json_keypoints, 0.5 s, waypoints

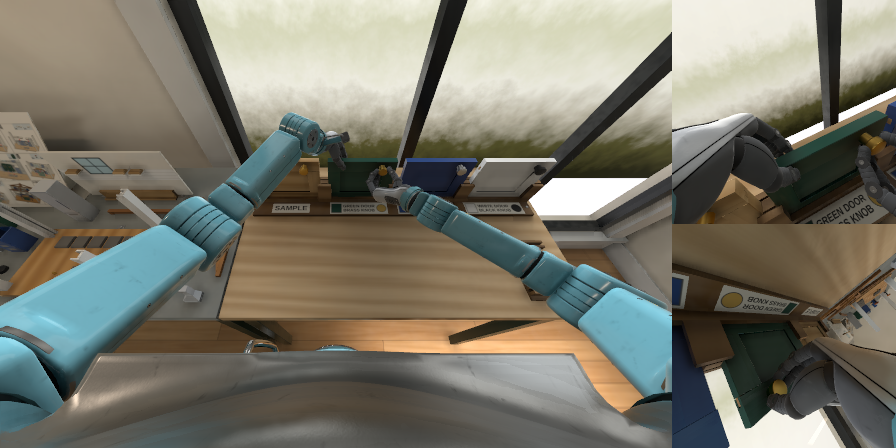R 612 -141 163, 100 0 0, 0 89 -45, 19, tips 15 30 124, 24 63 125, 6 64 126. L 648 -19 171, 0 -42 -91, -100 0 0, 13, tips 16 -33 125, 25 -61 126, 7 -61 125. Base. Head 0 56. Camera 114 0 631, 56 0 -83, 0 -100 0
{"right": {"points": [491.5, -141.5, 163.1, 611.5, -158.6, 171.7, 611.5, -124.1, 154.5], "thumb": [15.1, 29.9, 124.3], "index": [23.7, 63.0, 125.3], "middle": [6.0, 63.7, 125.8]}, "left": {"points": [648.3, 31.7, 279.9, 631.4, -19.2, 171.3, 664.3, -19.3, 171.2], "thumb": [15.7, -32.8, 124.5], "index": [24.6, -60.5, 125.8], "middle": [7.1, -61.0, 124.8]}, "base": [0.0, 0.0, 0.000], "head": [0.000, 0.978]}

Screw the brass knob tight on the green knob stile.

{"right": {"points": [492.4, -141.3, 162.4, 612.4, -154.7, 180.1, 612.4, -126.7, 145.5], "thumb": [15.3, 26.3, 124.5], "index": [24.0, 66.6, 125.3], "middle": [6.0, 67.3, 126.1]}, "left": {"points": [648.1, 32.3, 278.1, 637.5, -18.4, 169.4, 657.5, -18.4, 169.3], "thumb": [19.2, -61.9, 112.5], "index": [21.4, -44.6, 119.8], "middle": [6.3, -49.2, 119.6]}}
